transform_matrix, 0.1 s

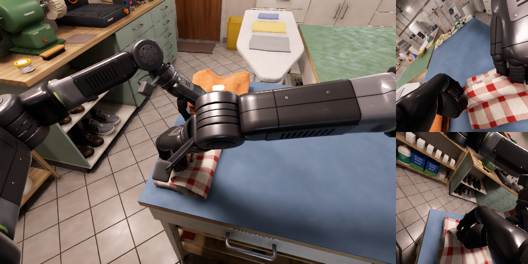R 360 146 934, 0 -1 -100, 44 90 -1, 0, tips 16 43 123, 21 57 125, 4 54 124, -13 51 122, -27 53 109. L 525 146 933, 0 -1 -100, -19 98 -1, 0, tips 16 -41 123, 21 -56 125, 4 -57 125, -13 -52 122, -28 -54 109. Base. Head 14 40. Camera 126 23 1318, 67 19 -72, 25 -97 -2
right matrix: -0.899 0.437 -0.002 0.360 0.437 0.899 -0.007 0.146 -0.002 -0.008 -1.000 0.934; gripper: 0.000; thumb: 0.016 0.043 0.123; index: 0.021 0.057 0.125; middle: 0.004 0.054 0.124; ring: -0.013 0.051 0.122; little: -0.027 0.053 0.109
left matrix: -0.982 -0.190 0.004 0.525 -0.190 0.982 -0.008 0.146 -0.002 -0.009 -1.000 0.933; gripper: 0.000; thumb: 0.016 -0.041 0.123; index: 0.021 -0.056 0.125; middle: 0.004 -0.057 0.125; ring: -0.013 -0.052 0.122; little: -0.028 -0.054 0.109
base: 0.000 0.000 0.000
head: 0.249 0.700

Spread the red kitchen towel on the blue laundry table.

right matrix: -0.914 0.406 0.003 0.359 0.406 0.914 0.002 0.161 -0.002 0.003 -1.000 0.910; thumb: 0.016 0.050 0.120; index: 0.021 0.049 0.122; middle: 0.004 0.054 0.123
left matrix: -0.983 -0.182 0.000 0.524 -0.182 0.983 -0.001 0.161 0.001 -0.001 -1.000 0.910; gripper: 0.001; thumb: 0.016 -0.048 0.120; index: 0.020 -0.051 0.123; middle: 0.004 -0.055 0.124; ring: -0.013 -0.053 0.122; little: -0.028 -0.055 0.109
